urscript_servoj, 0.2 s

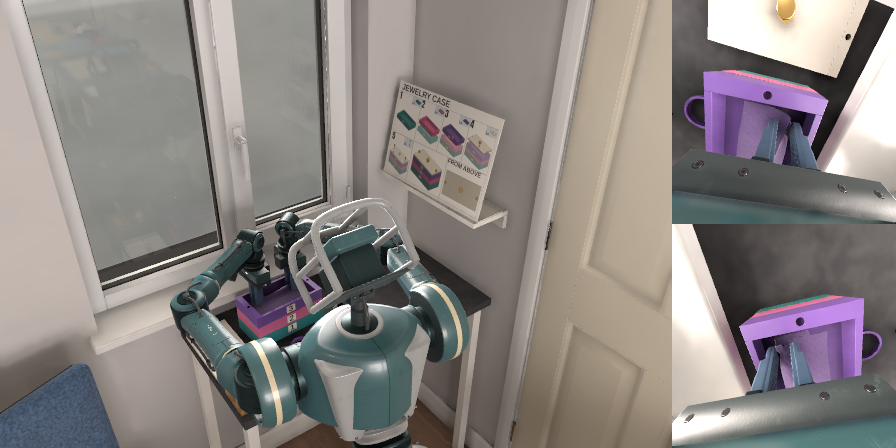R joints 93 9 -91 55 -87 91 125, 579 -49 105, 0 1 -100, -98 -21 0, 18. L joints 90 16 -85 68 88 -95 -27, 554 73 105, 0 1 -100, 98 20 0, 18. Torso joints 254. Base. Camera -859 457 1240, 78 -36 -52, -43 -90 -2
servoj([1.6256, 0.1509, -1.5911, 0.9665, -1.5125, 1.5857, 2.1763]) # right
rq_move(213) # right
servoj([1.5697, 0.2743, -1.4863, 1.1818, 1.5308, -1.6543, -0.4642]) # left
rq_move(212) # left
set_torso([0.254])
set_base([0.000, 0.000, 0.0000])

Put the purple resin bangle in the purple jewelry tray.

servoj([1.6287, 0.1468, -1.5898, 0.9607, -1.5110, 1.5889, 2.1747]) # right
servoj([1.5726, 0.2749, -1.4843, 1.1812, 1.5322, -1.6579, -0.4654]) # left
set_base([0.000, 0.000, -0.0005])
